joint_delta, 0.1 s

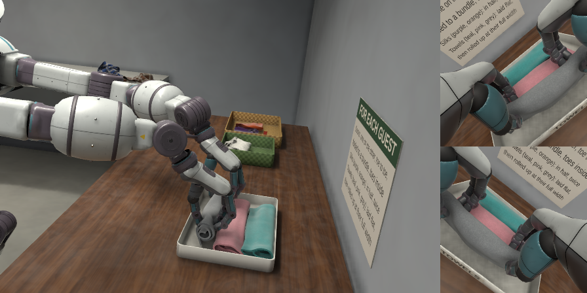R joints 132 35 -105 57 89 -48 19, 1041 -298 865, -1 0 -100, 99 12 -1, 25, tips 22 34 153, 30 78 155, 6 81 154. L joints 121 -2 -79 37 61 -61 32, 1048 -134 865, -1 0 -100, -98 19 0, 27, tips 22 -34 153, 30 -81 154, 6 -82 154. Torso joints 291. Base. Camera 1151 -1237 1402, -10 94 -33, 99 14 9

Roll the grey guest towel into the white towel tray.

R499508497517493498511499t500501500i500499499m500500500 L493514499532495492517499t500500500i500500500m500500500 B500500500
